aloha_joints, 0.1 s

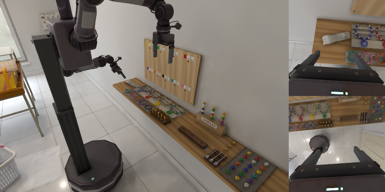R joints 4 139 -11 100 -74 47 100, 369 -506 522, 0 0 -100, 0 -100 0, 110. L joints -16 2 -2 112 -1 -66 3, 471 217 142, 50 0 -87, 0 -100 0, 110. Torso joints 881. Base. Camera -167 -1146 793, 47 72 -51, 83 -56 -2
[-0.285, 0.036, -0.033, 1.962, -0.009, -1.148, 0.056, 1.00, 0.065, 2.424, -0.200, 1.737, -1.288, 0.819, 1.741, 1.00, 0.881, 0.000, 0.000, 0.000]

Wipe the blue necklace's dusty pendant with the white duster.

[-0.192, 0.035, -0.041, 1.866, 0.007, -1.193, 0.063, 0.64, 0.052, 2.423, -0.196, 1.728, -1.285, 0.820, 1.740, 1.00, 0.881, 0.000, 0.000, 0.000]
